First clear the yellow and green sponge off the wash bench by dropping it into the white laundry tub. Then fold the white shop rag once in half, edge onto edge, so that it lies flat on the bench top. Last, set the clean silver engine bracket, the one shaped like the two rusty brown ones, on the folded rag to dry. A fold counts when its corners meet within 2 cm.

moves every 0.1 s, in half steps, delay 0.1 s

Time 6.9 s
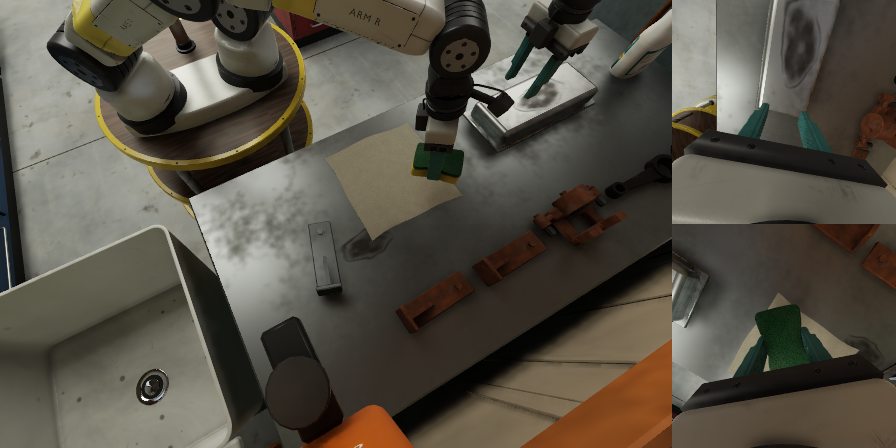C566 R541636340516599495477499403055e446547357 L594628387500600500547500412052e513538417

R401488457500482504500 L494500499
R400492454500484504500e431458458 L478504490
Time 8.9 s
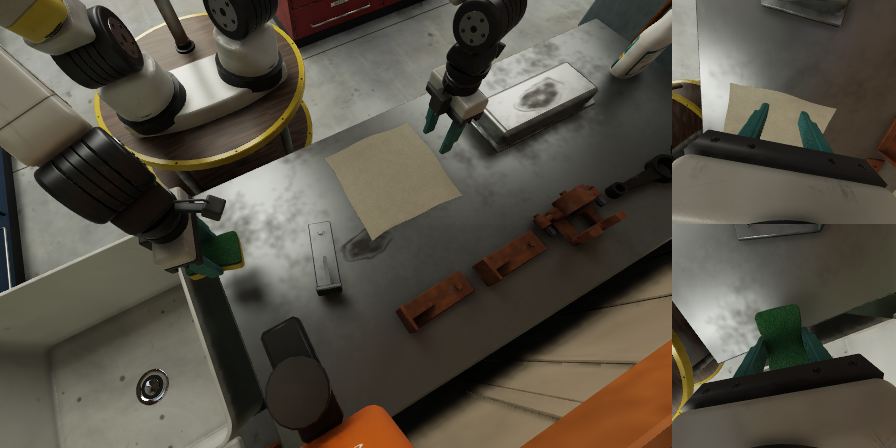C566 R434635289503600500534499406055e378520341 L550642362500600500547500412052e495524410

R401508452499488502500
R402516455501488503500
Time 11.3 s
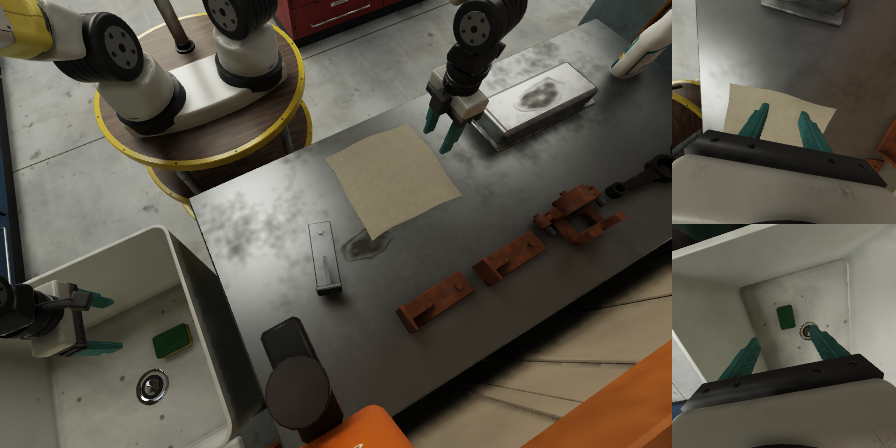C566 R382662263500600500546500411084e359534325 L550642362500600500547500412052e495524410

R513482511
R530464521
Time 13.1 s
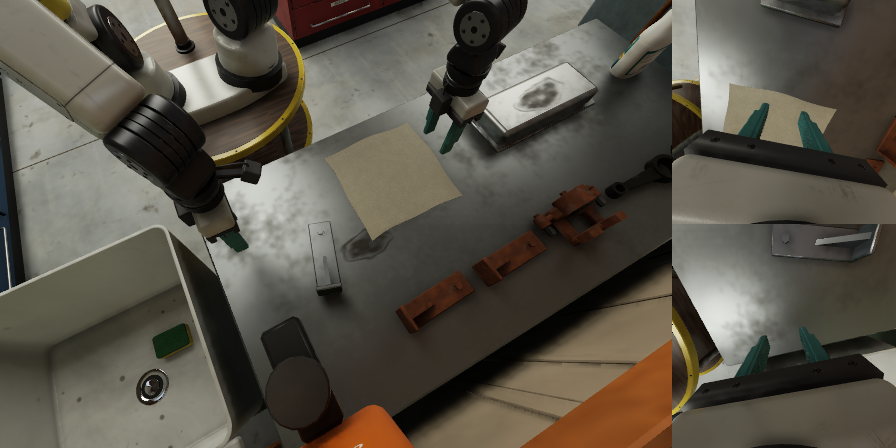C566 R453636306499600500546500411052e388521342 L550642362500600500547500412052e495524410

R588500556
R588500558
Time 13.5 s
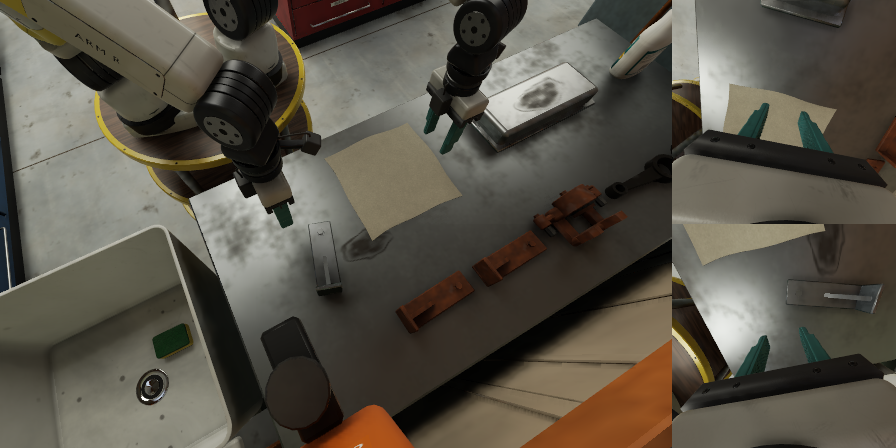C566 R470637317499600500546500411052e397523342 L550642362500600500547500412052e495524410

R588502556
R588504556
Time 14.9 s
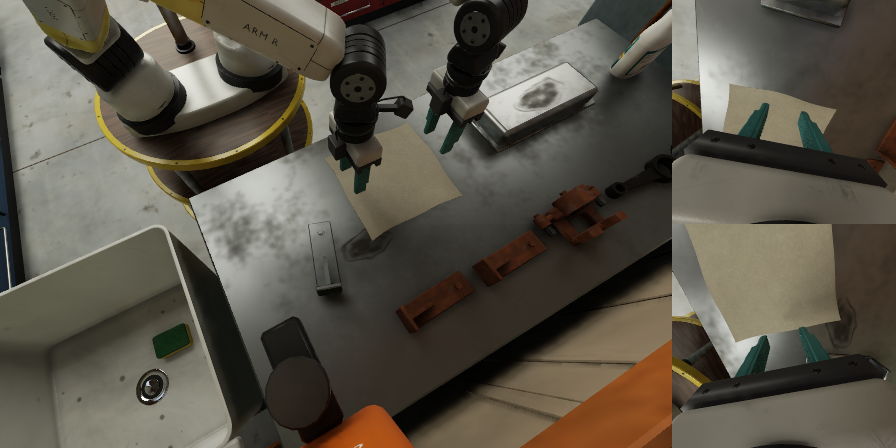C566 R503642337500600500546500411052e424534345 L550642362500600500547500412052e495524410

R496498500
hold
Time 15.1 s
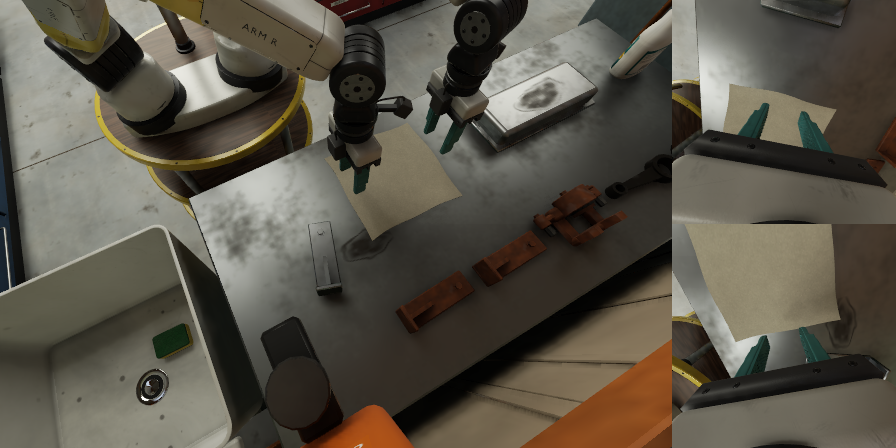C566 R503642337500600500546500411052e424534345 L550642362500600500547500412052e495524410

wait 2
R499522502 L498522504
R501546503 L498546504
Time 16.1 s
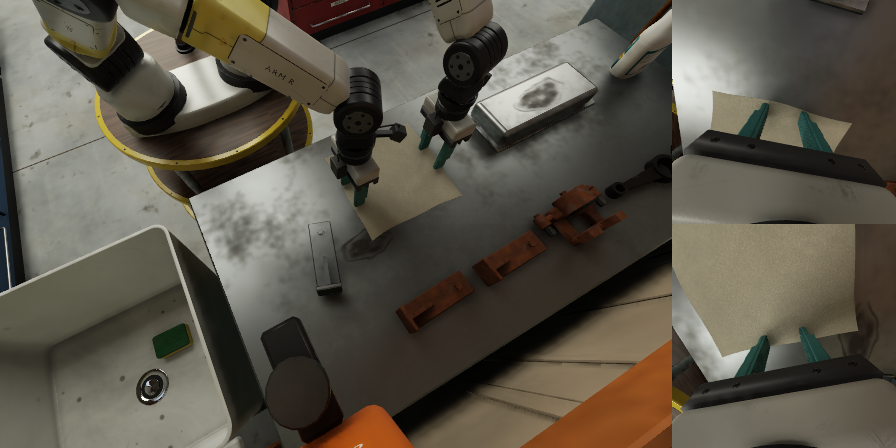C566 R504658337500600500547500412052e430541342 L551658362500600500547500412052e502530406

L496508503
R496510500500500500490 L497508501500500500490
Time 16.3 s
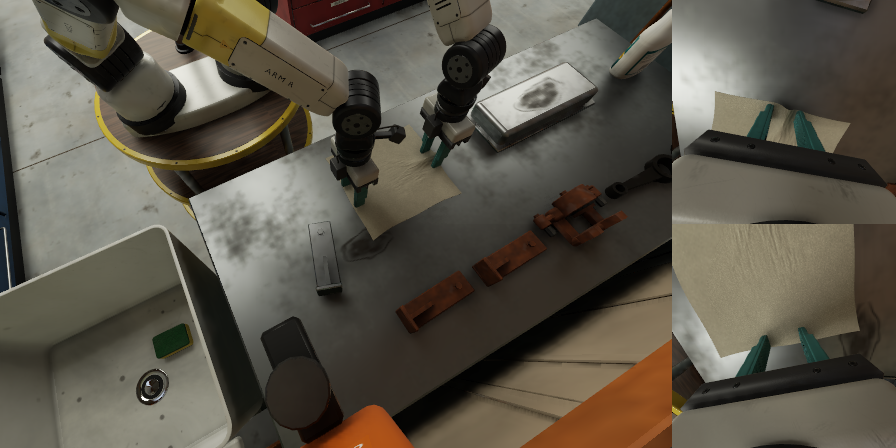C566 R504658338500600500547500412029e431541343 L551659362500600500547500412027e502531406

R496508498500500500490 L497508501499500502490
R496508498500500500490 L495506502500500500491
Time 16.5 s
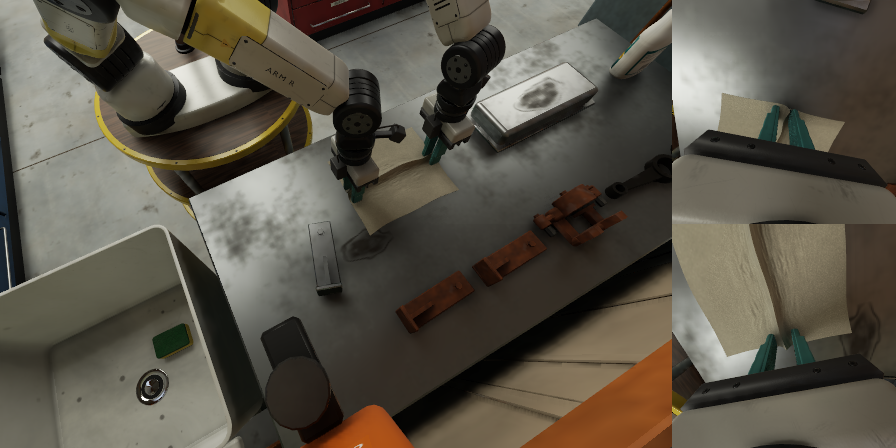C566 R504658338500600500547500412027e430541342 L551659362500600500547500412017e502531406

R496506500500500500490 L495506502500500500492
L495504502500500500495
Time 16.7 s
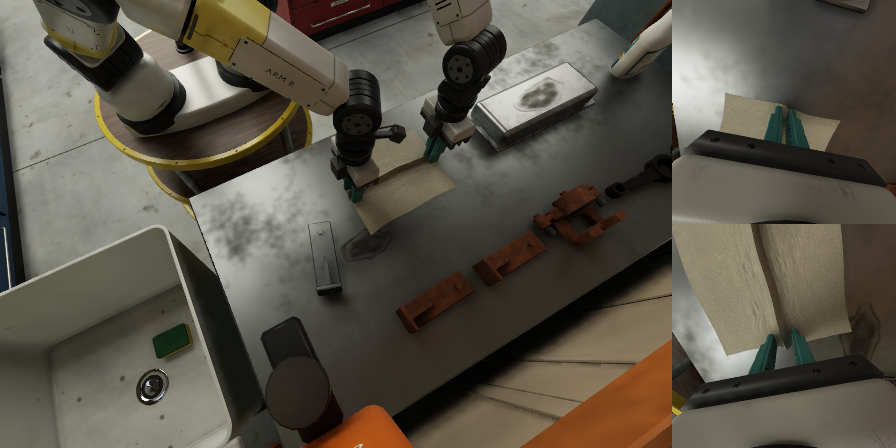C566 R504658337500600500547500412027e430541342 L551659362500600500547500412008e502531406

hold
hold
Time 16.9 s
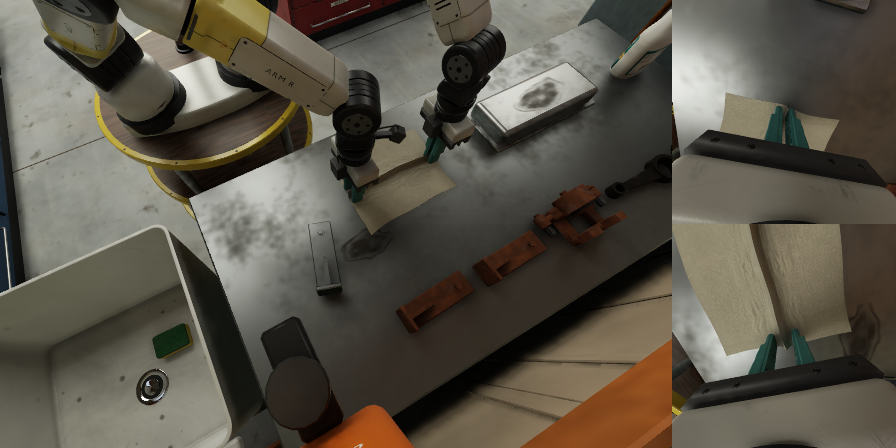C566 R504658337501600500547500412018e430541342 L551659362500600500547500412007e502530406

R496506500499500502491
R496506500499500502491
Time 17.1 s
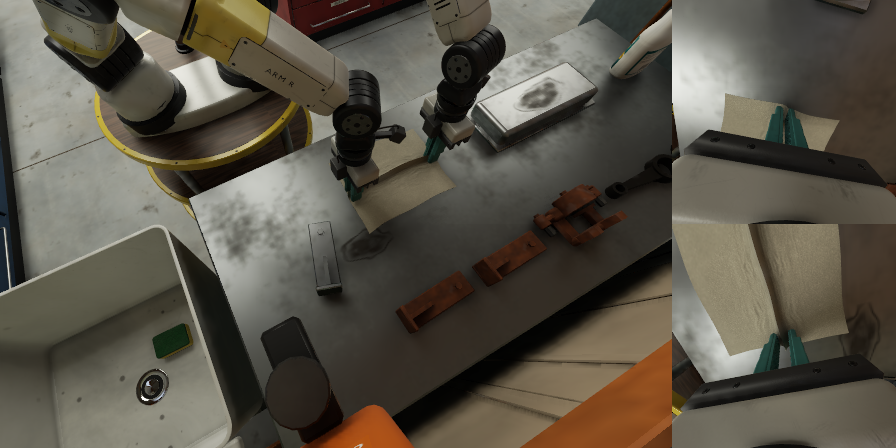C566 R504658337500600500547500412008e431541342 L551659362500600500547500412003e502530406

R496506500500500500495
hold
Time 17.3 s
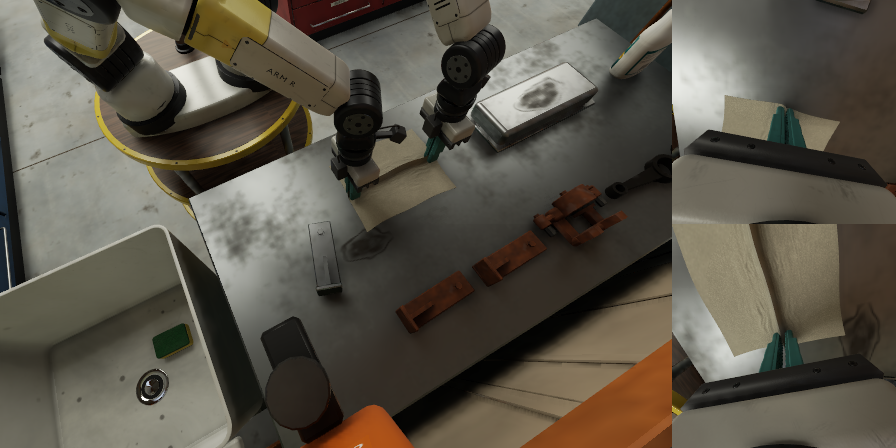C566 R504658337500600500547500412003e431541342 L551659362500600500547500412003e502530406

hold
R496484498498500499500 L497482501498500499500
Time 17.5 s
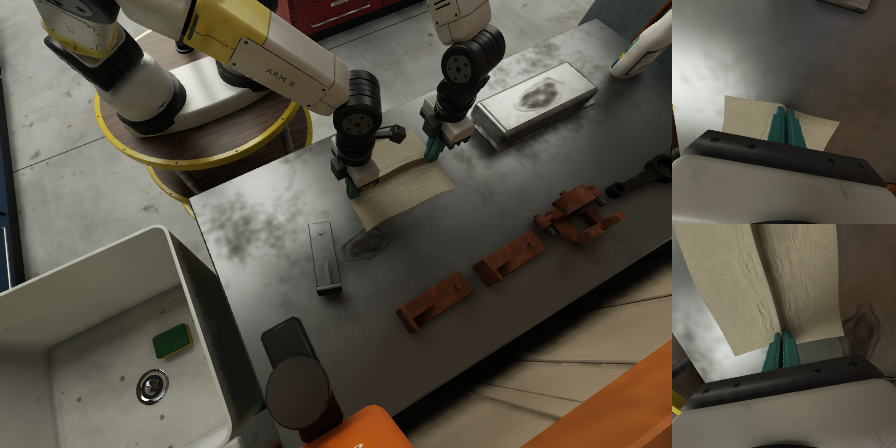C566 R504658337500600500547500412003e430541342 L551659362500600500547500412003e502530406

R496460498496500498500 L498458499496500498500
R499434497495500497500 L499434497495500497500
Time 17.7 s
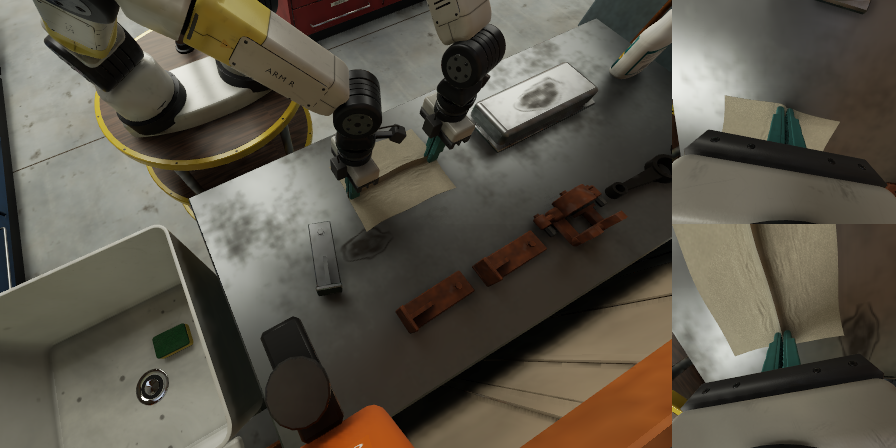C566 R504656337501600499547499412003e429539343 L551656362501600499547499412003e500528408

R500420496495500497500 L501422494495500497500
R504418487495500497500 L505418485495500497500
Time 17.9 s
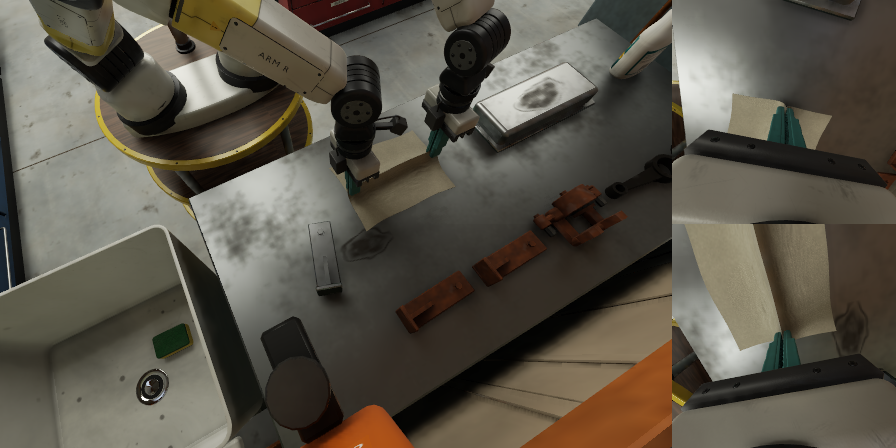C566 R504649337502600497547497412003e426535345 L551649362502600497547497412003e497525411

R509424476493500497500 L509422476493500497500
R519436460491500496500 L519434460491500496500
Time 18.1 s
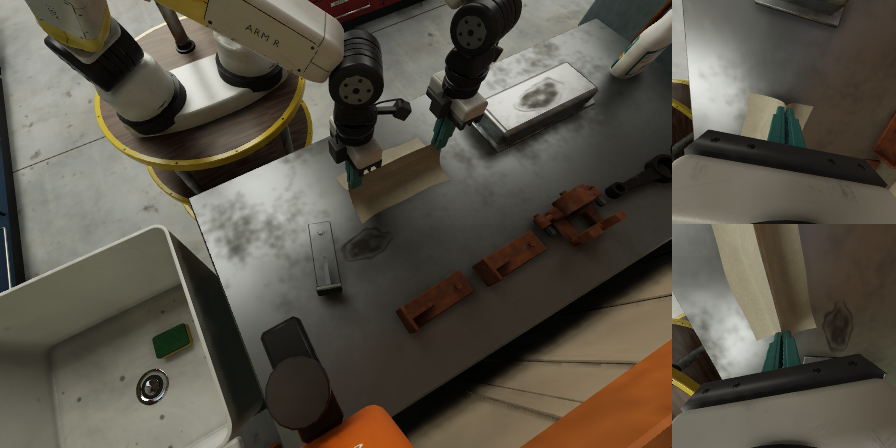C566 R505640335503600495547494412003e424532347 L552640360503600495547494412003e494523412

R526448450489500495500 L524448450491500496500
R525466448491500496500 L525466448491500496500
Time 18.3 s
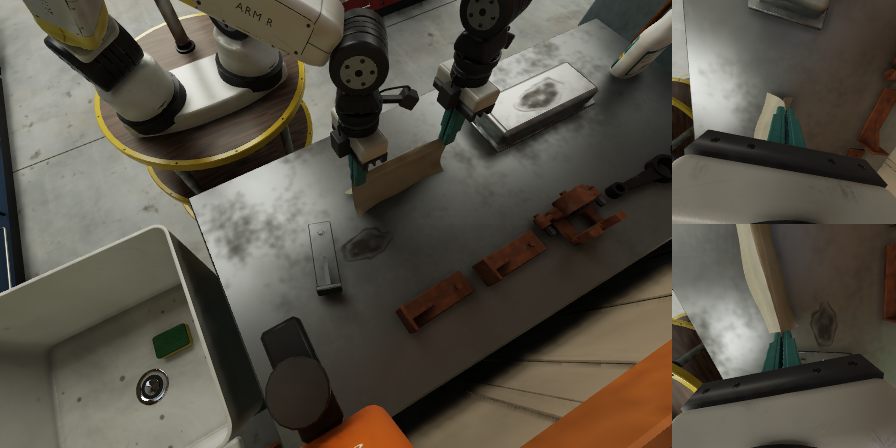C566 R507635331504600493547492412003e423532347 L554635356504600492547491412003e493523412

R521478457493500497500 L521480457494500495500
R509488476 L511490477
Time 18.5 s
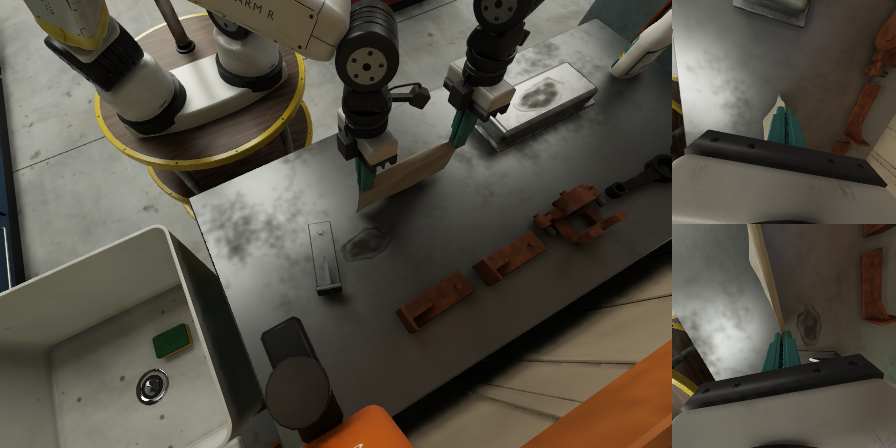C566 R511631324506599489547488413003e425533346 L558631349506599489547488413003e495524410

R501496494 L501494494
L497496501498500499500
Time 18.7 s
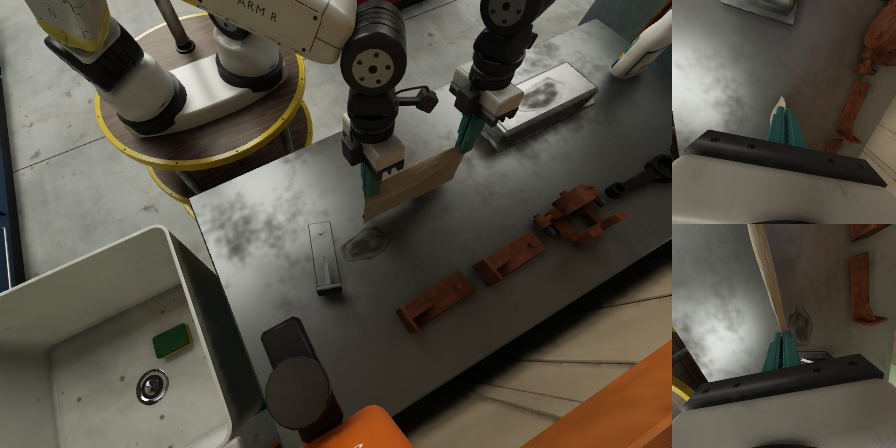C566 R512630322506599488547487413003e425534346 L559630347506599489547487413003e495524410

hold
hold
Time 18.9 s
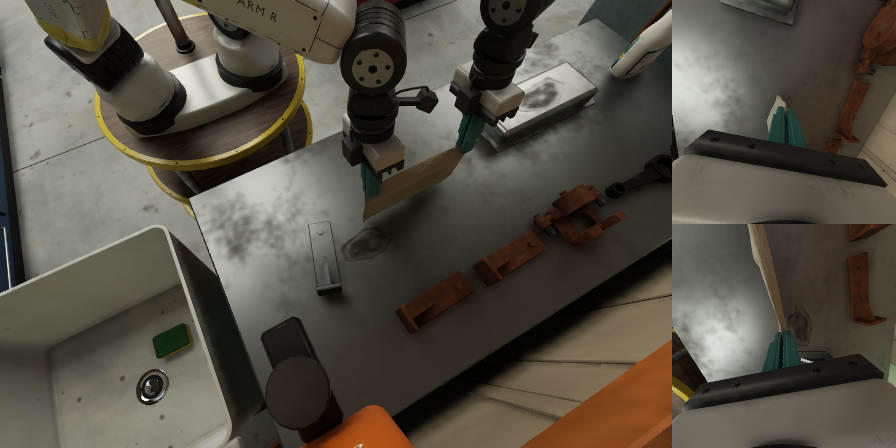C566 R512630322506599488547486413003e425534346 L559630347507599488547486413003e495524410

hold
hold
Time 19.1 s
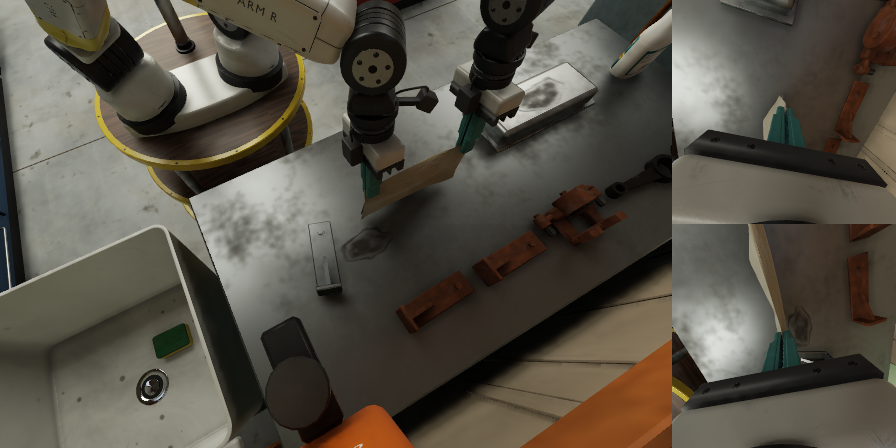C566 R512630322506599488547486413003e425534346 L559630347507599488547486413003e495524410

hold
hold
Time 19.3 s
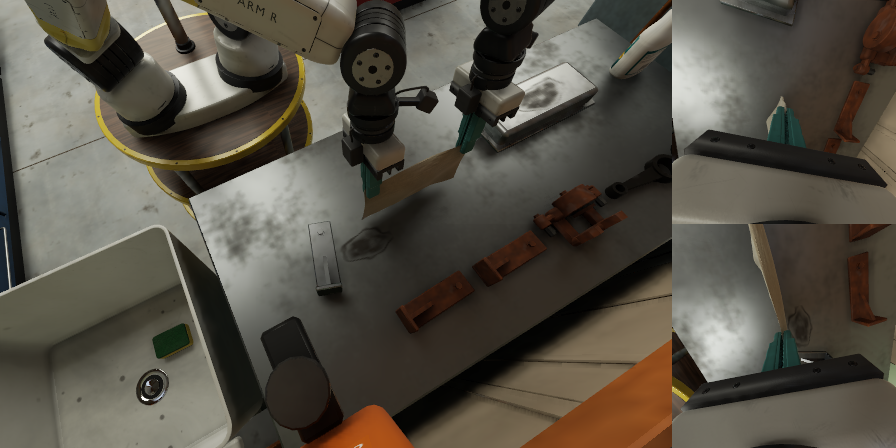C566 R512630322506599488547486413003e425534346 L559630347507599488547486413003e495524410

hold
hold
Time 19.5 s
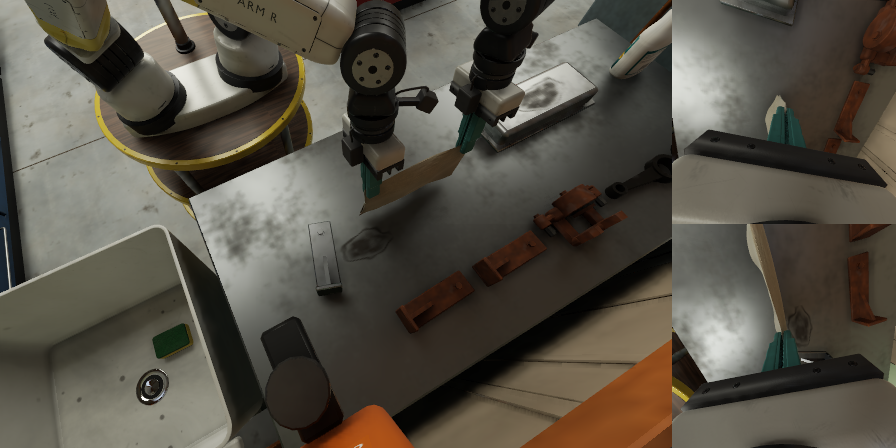C566 R512630322506599488547486413003e425534346 L559630347507599488547486413003e495524410

hold
hold
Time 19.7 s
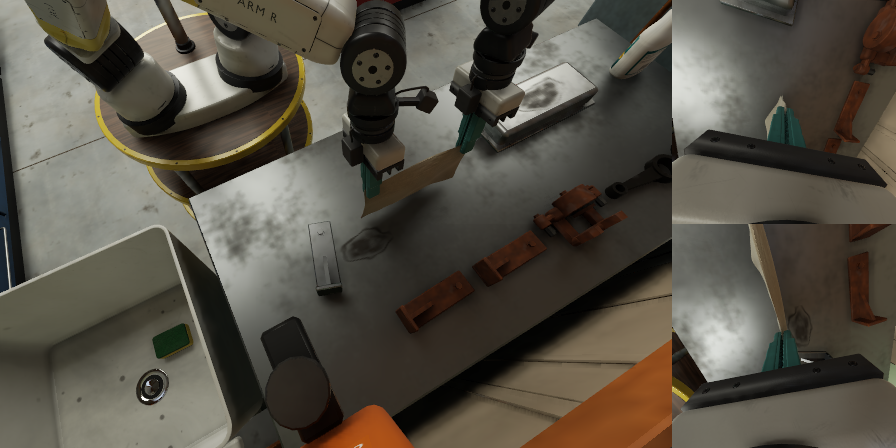C566 R512630322506599488547486413003e425534346 L559630347507599488547486413003e495524410

hold
hold
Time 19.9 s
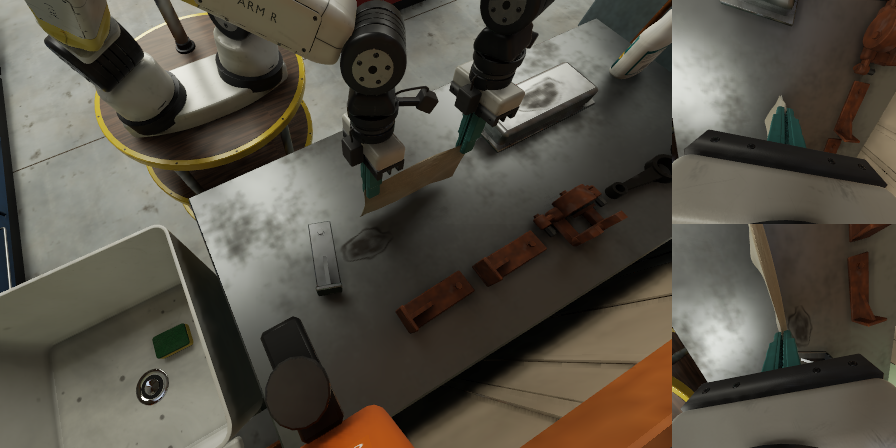C566 R512630322506599488547486413003e425534346 L559630347507599488547486413003e495524410

hold
hold
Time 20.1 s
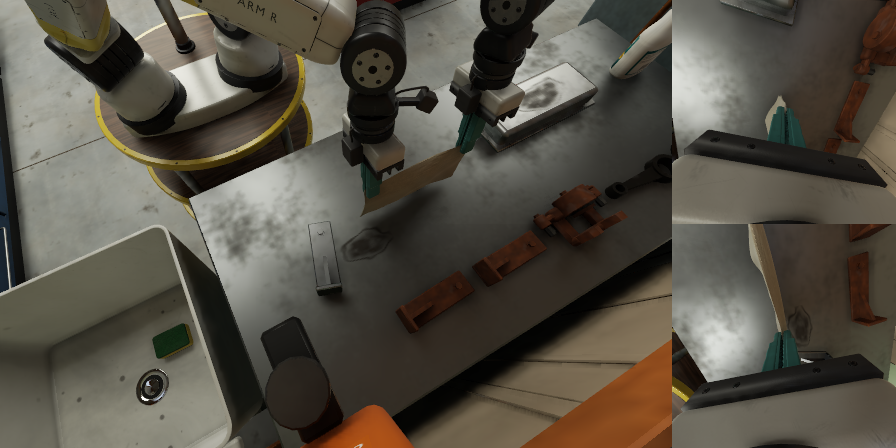C566 R512630322506599488547486413003e425534346 L559630347507599488547486413003e495524410

hold
hold
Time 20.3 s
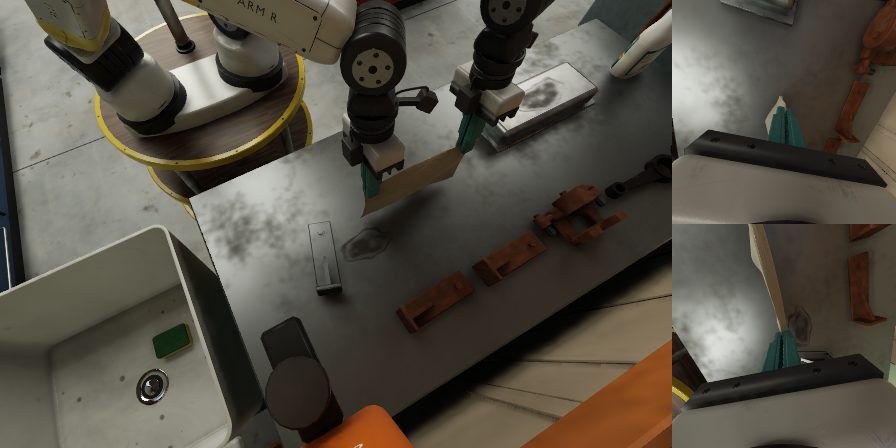C566 R512630322506599488547486413003e425534346 L559630347507599488547486413003e495524410

hold
R489512514493500497500 L489512514493500497500
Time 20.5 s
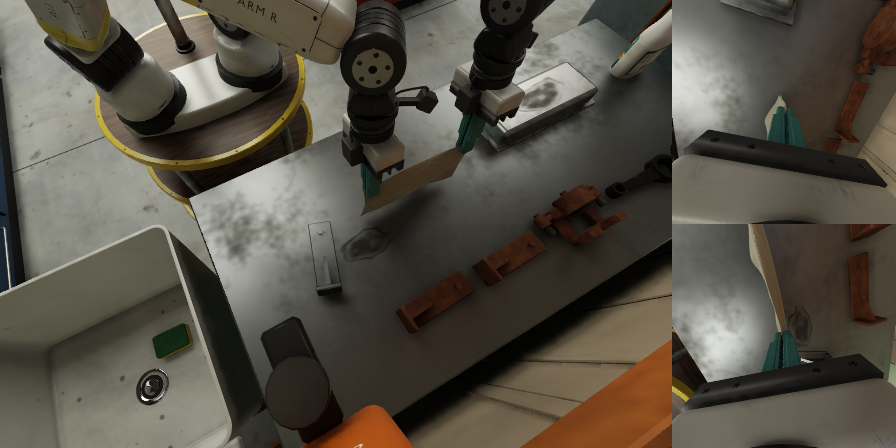C566 R512630322506599488547486413003e425534346 L559630347507599488547486413003e495524410

R481526531488500492500 L480526533487500494500
R474534545483500490500 L475536548483500490500
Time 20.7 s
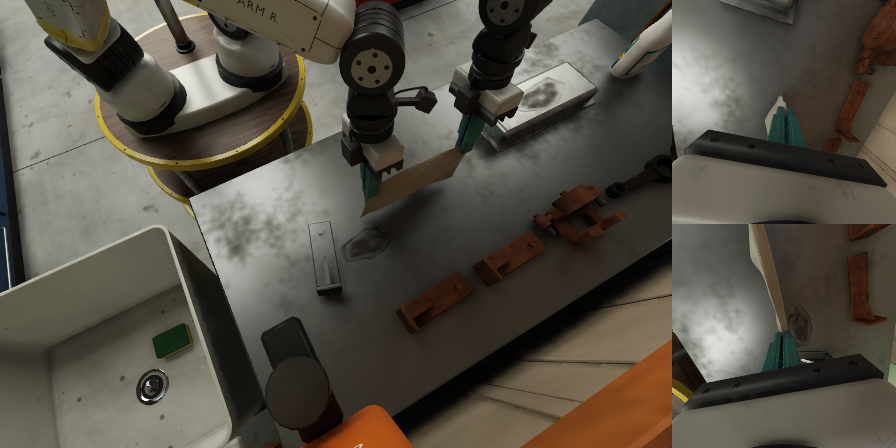C566 R510632324508599485547483413003e423531349 L558632349508599485547483413003e493522413

R470542552481500489500 L471542551481500489500
R470546552478500490500 L470546552481500489500
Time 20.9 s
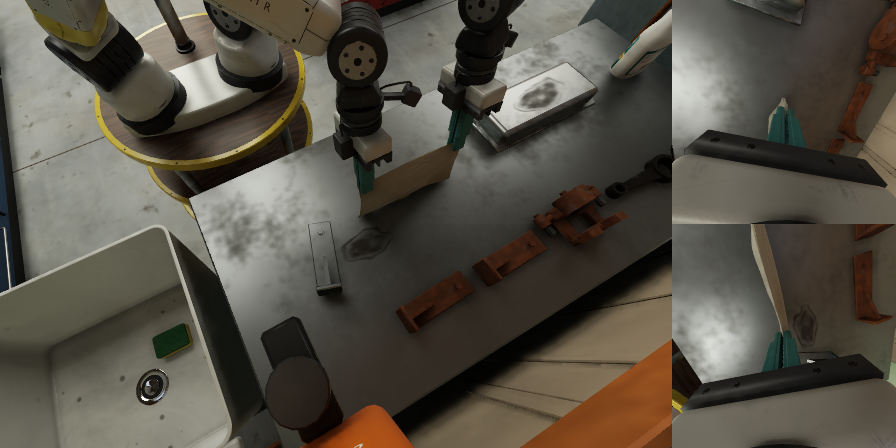C566 R508636330512597478546475414003e422527354 L555636355512597478546475415003e490520418

R471546551480500490500 L471546551480500490500
R473544547481500489500e514488553 L473544547480500490500
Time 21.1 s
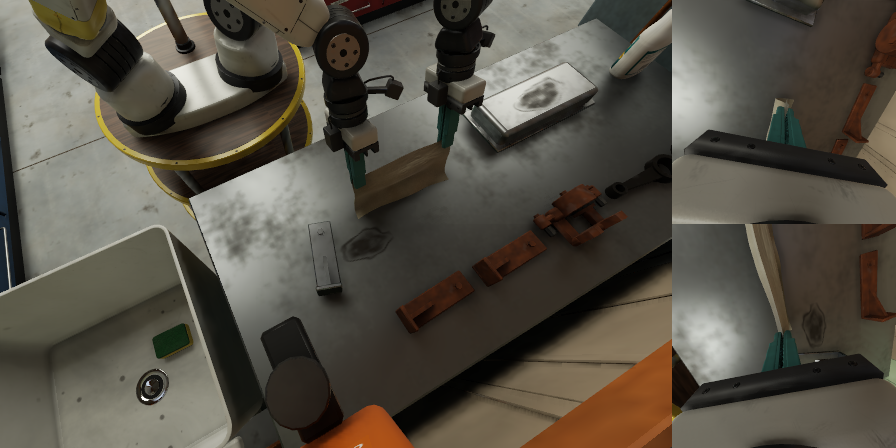C566 R505642335515594471545467417003e423525361 L552642360516595471544467417003e489519423

R475542543483500490500e520494556 L475542543480500490500
R476538540484500492500e525498559 L476538542483500490500
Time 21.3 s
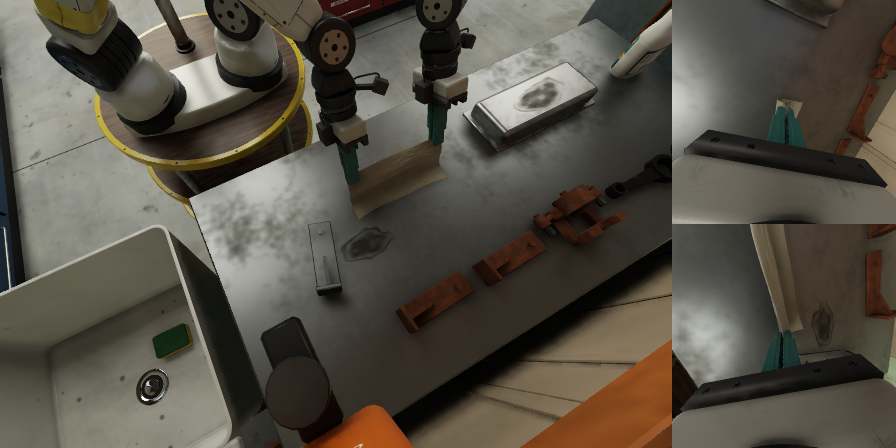C566 R502647340519591464543459419003e425524367 L549647365519592464543460419003e491520429

R477534538486502493500 L478536541486502491500
R478530536488502492500 L480530537487502494500
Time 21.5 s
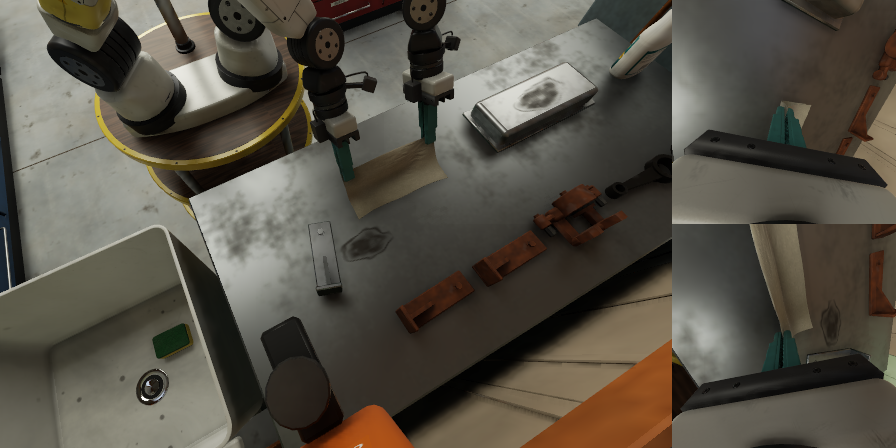C566 R500651344522589459542454422003e427524374 L547651369522589459542454422003e494522437

R480524533490500493516 L482524533489500495516
R484516523493500497500 L486514524493500497500
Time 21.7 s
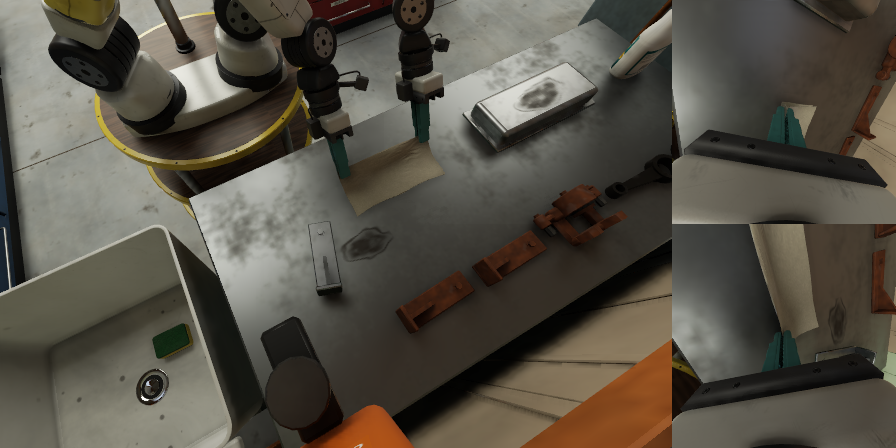C566 R498654348524586456540449424003e429524379 L545654373524586455540449424003e496525446

L493504510496500498500
hold
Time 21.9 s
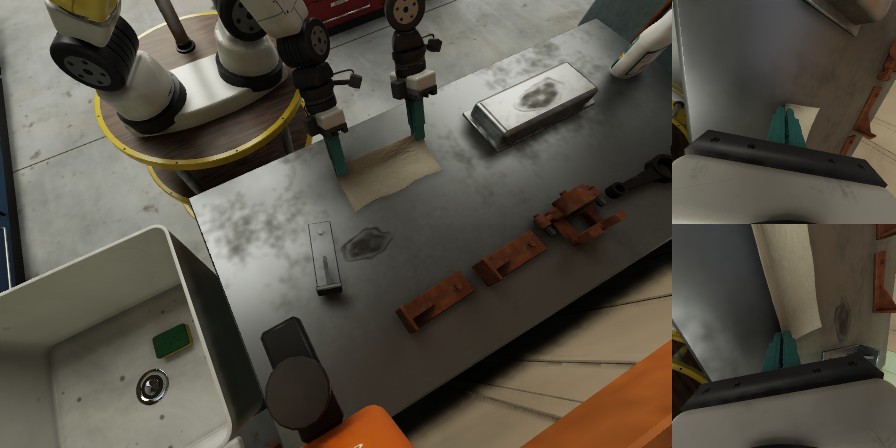C566 R497656350525585454540447425003e430525381 L544656375525585453540447425013e497526449

hold
hold
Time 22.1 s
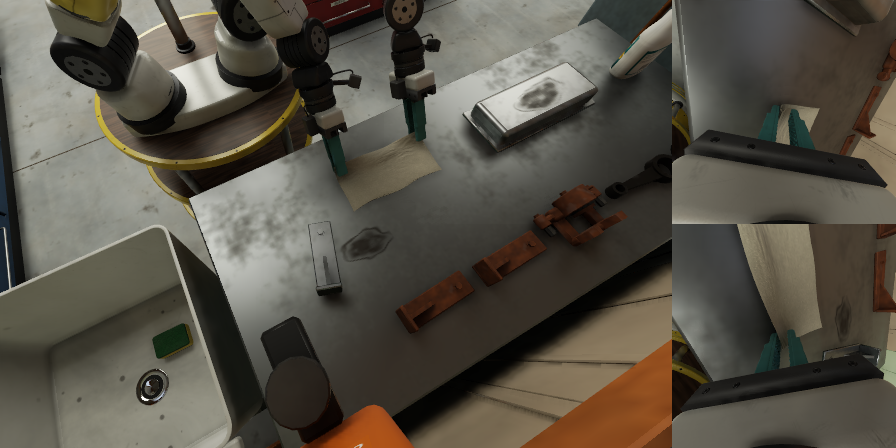C566 R497656350525585454540447425019e430525381 L544656375525585453540447425019e497526449

hold
R496500505504500502500 L496500505504500502500
R494500508511500505500 L494500508511500505500
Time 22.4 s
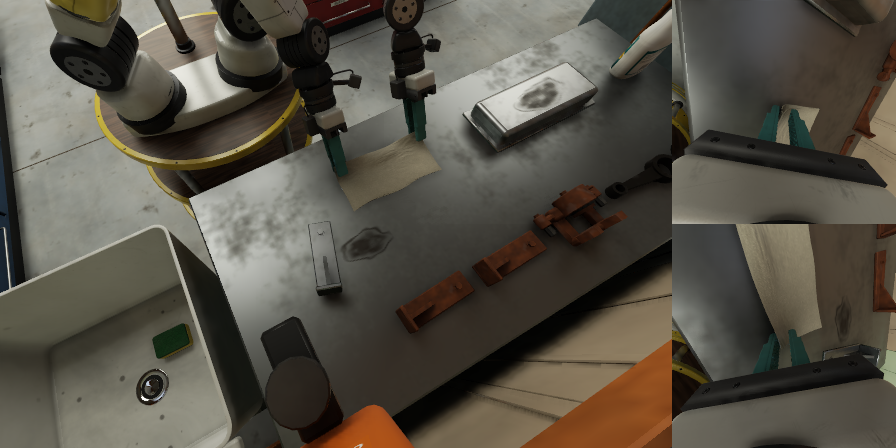C566 R497656350524585454540448425019e430525381 L544656375525585454540447425019e497526448

R493500510518500509500 L491500509520500510500
R490502511523500513500 L489500513524500514500e477474414
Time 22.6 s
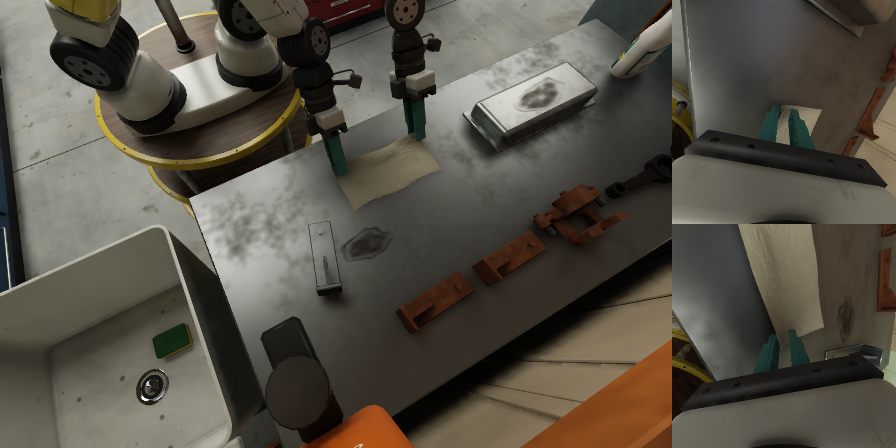C566 R496656351522588458541453422019e429524376 L543656376522588458541453422019e495523440

R489504514526500515500 L490500515526500515500
R490504517529500514500 L491502518529500514500
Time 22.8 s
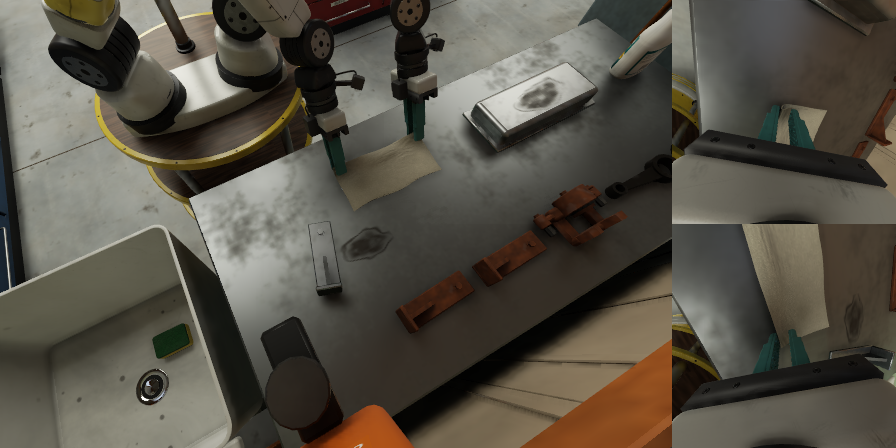C566 R495656352517593466544462418019e427525370 L543657377517593466543462418019e493521432

R491504514531500515500 L491502514531500515500
R493504510530500517500 L492504512531500515500
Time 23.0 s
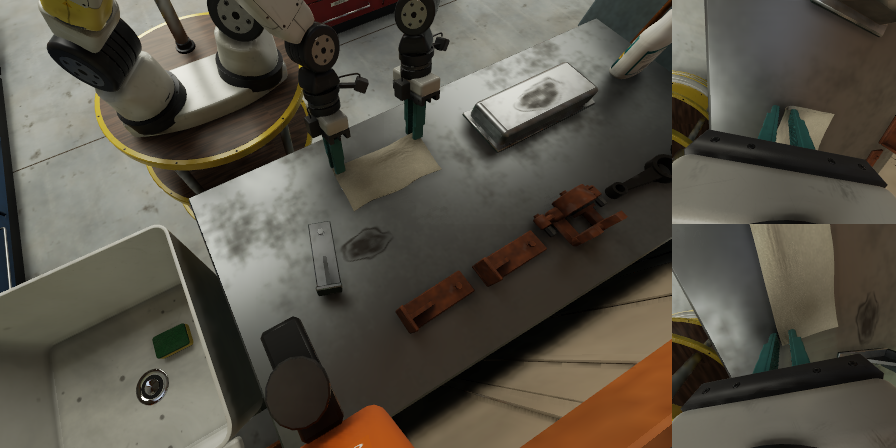C566 R495657354512596477545474415019e426527362 L542657379512596476545474415019e491520425

R494504508526500515500 L493504510527500513500
R494504508523500511500 L494502508523498511500
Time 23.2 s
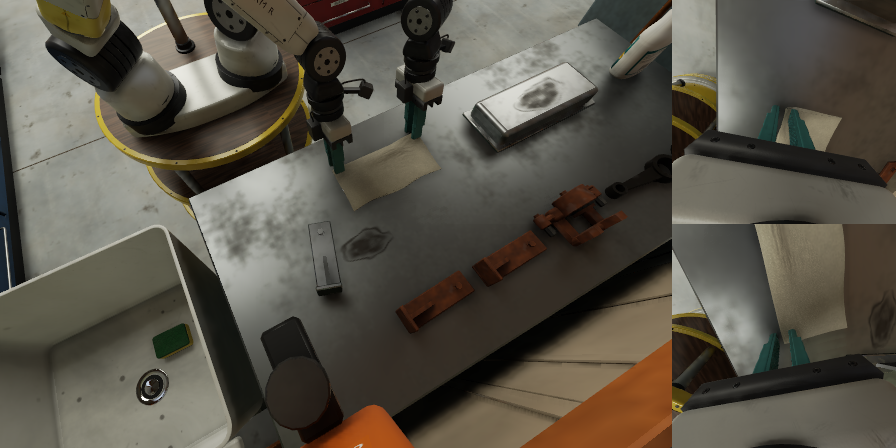C566 R494657355506599487546486413019e426530355 L541658380507599487546486412019e492521420

R491504505516500508500 L498502508516500508500
R487504498507500503500 L505504507507500503500
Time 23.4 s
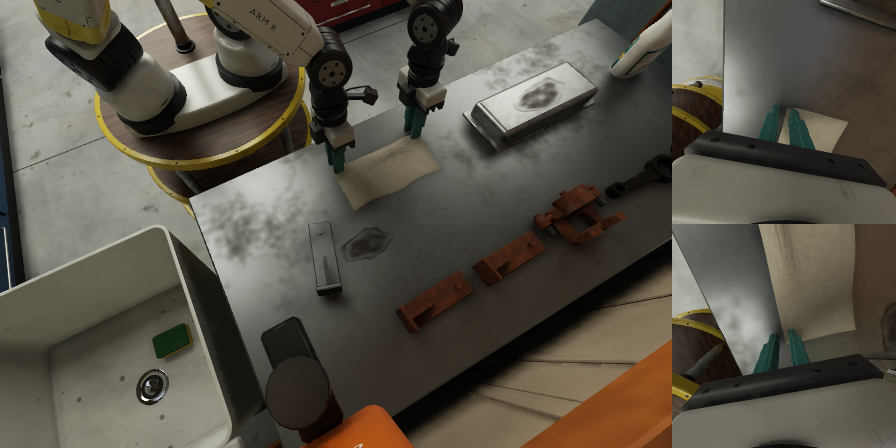C566 R494658356502600495547495412019e426532351 L541658381503600495547495412019e493522417

R487502496 L507504508
hold
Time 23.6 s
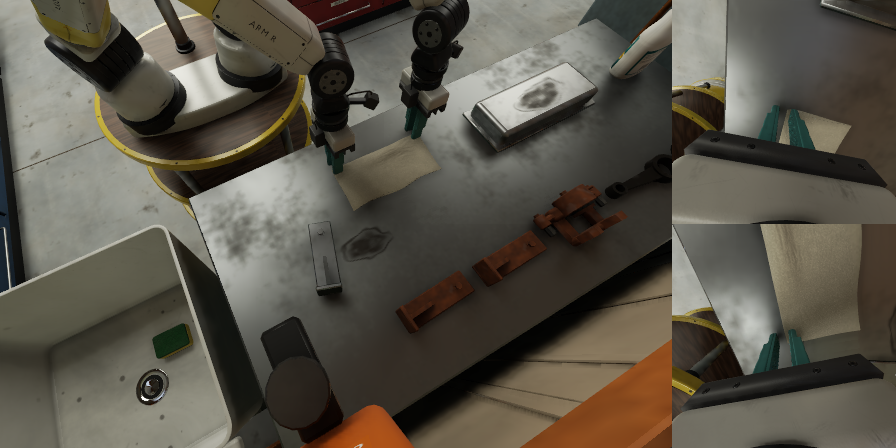C566 R493658355502600497547497412019e425532350 L542658382502600497547496412019e494523417

L501500503
hold
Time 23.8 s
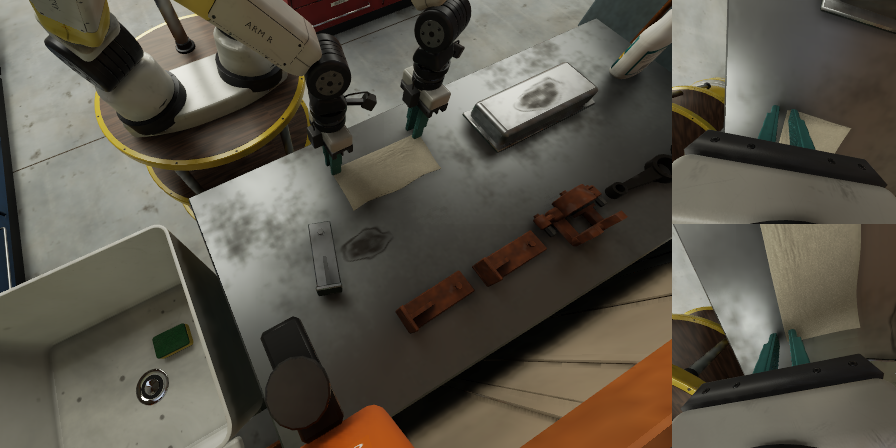C566 R492658355502600497547496412019e425532350 L542658382502600497547496412019e494523417

R496500500
R495490502 L496490503
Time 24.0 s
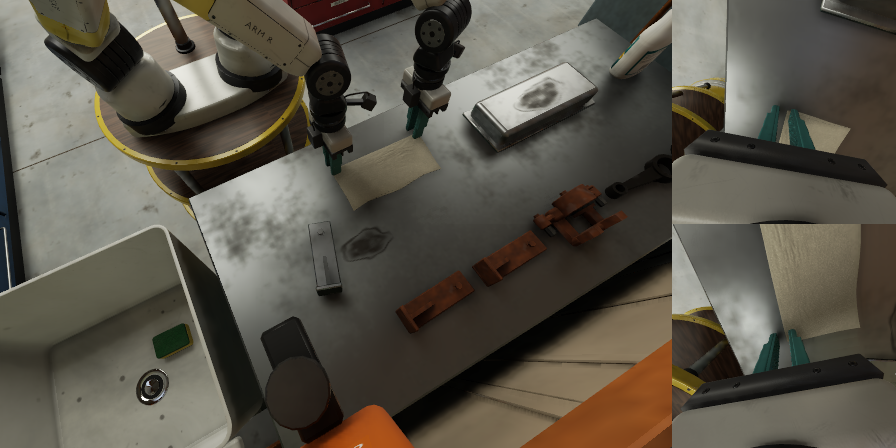C566 R492658355502600497547496412019e425532350 L543658382502600497547496412019e495523417

R494470504 L496470505
R492448494501502498500 L497446505
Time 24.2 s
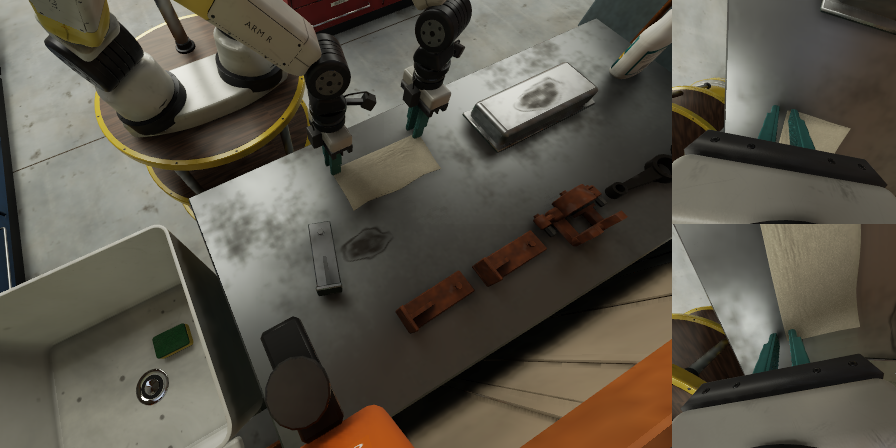C566 R492657355501600497547496412019e424530351 L543657382502600497547496412019e493521418

R487434472503504495500 L506424505496500498500
R485436444503506493523 L517412502493500497540
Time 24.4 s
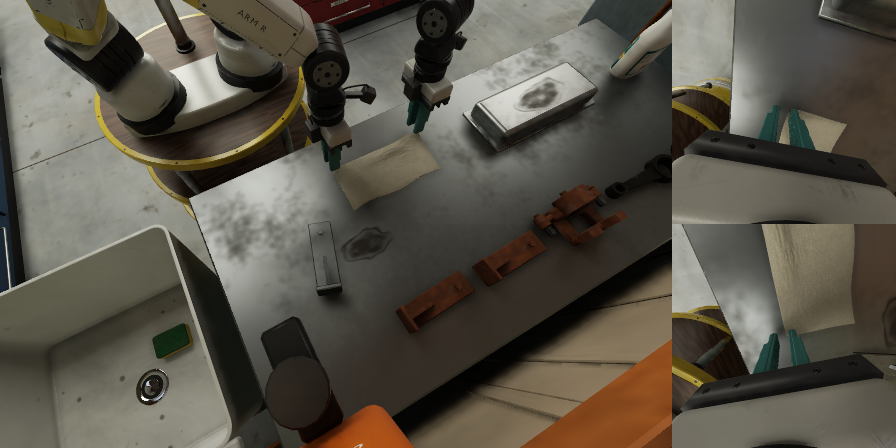C566 R491651354503600497546496411019e418527350 L543650383502600496547496412019e488518421

R483448421504510491500 L530408497491500496540
R484460408505510489500 L541410493489500495540
